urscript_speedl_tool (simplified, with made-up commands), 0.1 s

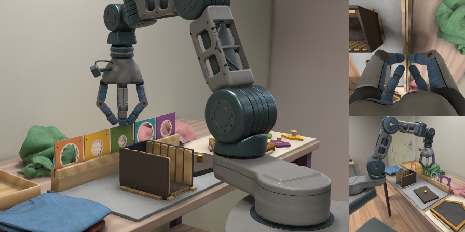R -130 324 1478, 0 100 0, -14 0 99, 22, tips 0 -21 157, 20 0 157, 0 20 157, -20 0 157. Base. Camera 1248, 0 21 98, 100 -2 0

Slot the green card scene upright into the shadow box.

speedl(in_tool([-0.001, 0.003, 0.034, 0.00, 0.00, 0.00]), a=5)
rq_move(229)
set_thumb([0.000, 0.010, 0.019])
set_index([-0.001, 0.000, 0.019])
set_middle([0.000, -0.001, 0.019])
set_ring([0.001, 0.000, 0.019])
set_base([0.000, 0.000, 0.00])
